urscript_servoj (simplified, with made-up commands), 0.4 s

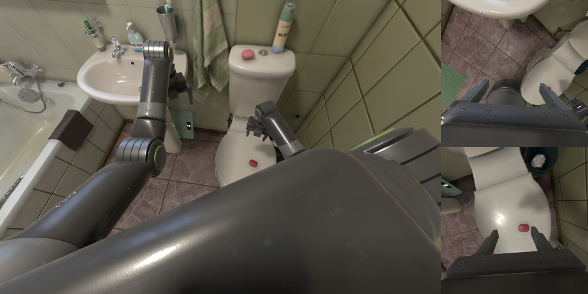R joints 6 20 90 18 -92 45, 446 -364 650, 7 -4 -100, -69 -72 -2, 70. L joints 56 -21 56 -7 -109 26, 597 -52 855, 0 0 -100, 0 -100 0, 110. Torso joints 673. Camera 114 -29 1364, 43 -19 -88, -40 -92 0
right: servoj([0.1051, 0.3549, 1.5713, 0.3152, -1.6045, 0.7846])
right: rq_move(92)
left: servoj([0.9709, -0.3579, 0.9726, -0.1169, -1.9038, 0.4558])
left: rq_move(0)
set_torso([0.673])

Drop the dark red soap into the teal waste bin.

right: servoj([0.0241, 0.2801, 1.4010, 0.2752, -1.4186, 0.8206])
left: servoj([0.9718, -0.3577, 0.9700, -0.1163, -1.9026, 0.4563])
